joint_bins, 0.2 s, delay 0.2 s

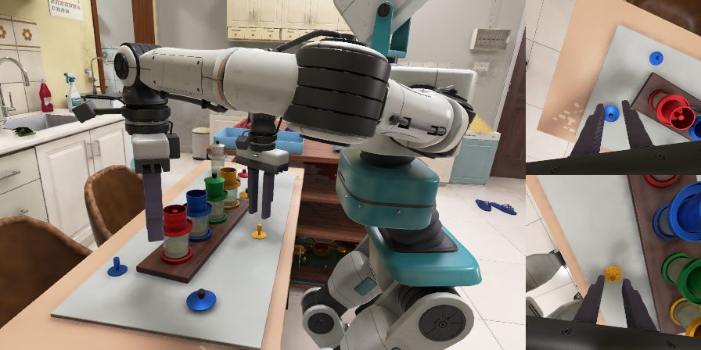R joints 105 8 -107 108 -80 71 42, 339 23 80, 0 0 -100, 81 -59 0, 32. L joints 107 51 -102 90 -80 92 -117, 500 304 169, 0 0 -100, 42 -91 0, 31. Torso joints 283. Base. Camera 300 789 439, 4 -95 -32, -100 -6 4

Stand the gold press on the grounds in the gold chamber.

128 128 128 128 128 128 126 63 128 128 128 128 128 128 128 63 128 128 128 128
